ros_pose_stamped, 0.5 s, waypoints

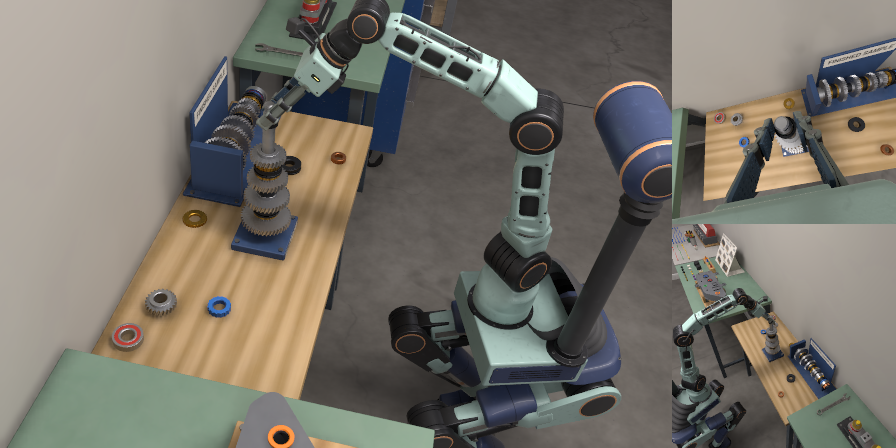R 556 -152 332, 56 -16 -81, -28 -96 0, 35. Base. Camera 639 1014 1136, -15 -72 -68, -99 12 9
pose: {position: {x: 0.5562, y: -0.1518, z: 0.3320}, orientation: {x: 0.942, y: -0.135, z: 0.305, w: 0.043}}
gripper: {position: 0.0352}
base: {forward: 0.0000, left: 0.0000, turn_left: 0.000}

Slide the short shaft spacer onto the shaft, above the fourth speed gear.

pose: {position: {x: 0.5556, y: -0.1513, z: 0.2722}, orientation: {x: 0.942, y: -0.135, z: 0.305, w: 0.043}}
gripper: {position: 0.0272}
base: {forward: 0.0001, left: -0.0001, turn_left: 0.000}
